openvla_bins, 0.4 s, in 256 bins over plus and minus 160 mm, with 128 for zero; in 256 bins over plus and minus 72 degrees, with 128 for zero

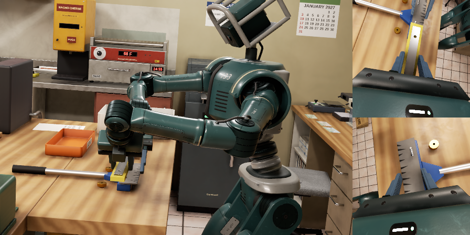R -135 156 1743, -6 88 -47, -100 -7 0, 51. L -144 126 1524, -4 62 78, 100 7 -1, 35. Base. Camera 518, 7 -98 -18

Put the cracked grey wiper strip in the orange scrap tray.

130 99 123 128 128 128 95 128 128 128 128 128 128 58 128 128 128
